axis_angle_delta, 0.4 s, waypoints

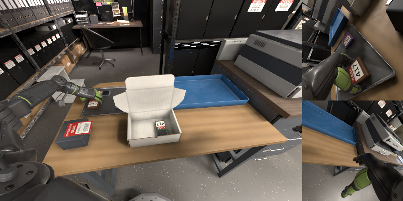R 404 -357 222, 0 0 -100, 100 0 0, 96, tips 15 -12 123, 21 106 124, 4 106 125, -13 107 122, -28 104 102. L 478 569 25, 26 17 -95, -49 87 2, 76, tips 13 0 124, 21 -92 126, 4 -90 126, -12 -91 122, -28 -92 108. Base. Head 20 43. Camera 97 28 549, 69 25 -68, 34 -94 0

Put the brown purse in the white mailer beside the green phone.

right position: 0.1 0.2 0.0; rotation: -0.74 0.67 -0.01 0.1
left position: 0.2 0.0 0.5; rotation: -0.94 -0.26 -0.23 1.3; gripper: 5.4; thumb: 0.1 -1.4 0.0; index: 0.0 0.4 0.0; middle: 0.0 0.5 -0.1; ring: 0.0 0.6 0.0; little: 0.0 0.5 0.1
base: 0.0 0.0 0.0
head: -0.1 0.0
